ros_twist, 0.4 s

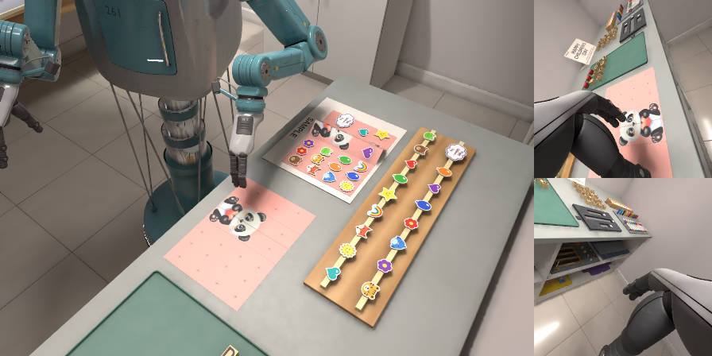R 457 -121 171, 0 0 -100, 100 0 0, 96, tips 15 -12 123, 21 106 124, 4 106 125. L 298 335 96, -4 -2 -100, -98 -21 4, 77, tips 15 -1 124, 21 -92 125, 4 -93 125. Base. Camera 915 604 781, -65 -22 -73, -32 95 0

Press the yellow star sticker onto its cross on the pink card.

right_twist: {linear: {x: 0.000, y: 0.000, z: 0.000}, angular: {x: 0.00, y: 0.00, z: 0.00}}
right_gripper: {position: 0.096}
right_thumb: {thumb_x: 0.000, thumb_y: 0.000, thumb_z: 0.000}
right_index: {index_x: 0.000, index_y: 0.000, index_z: 0.000}
right_middle: {middle_x: 0.000, middle_y: 0.000, middle_z: 0.000}
left_twist: {linear: {x: -0.071, y: 0.280, z: -0.019}, angular: {x: 0.01, y: -0.03, z: 0.81}}
left_gripper: {position: 0.044}
left_thumb: {thumb_x: 0.000, thumb_y: -0.030, thumb_z: 0.000}
left_index: {index_x: 0.000, index_y: 0.025, index_z: 0.000}
left_middle: {middle_x: 0.000, middle_y: 0.026, middle_z: 0.000}
cmd_vel: {linear: {x: 0.000, y: 0.000}, angular: {z: 0.000}}
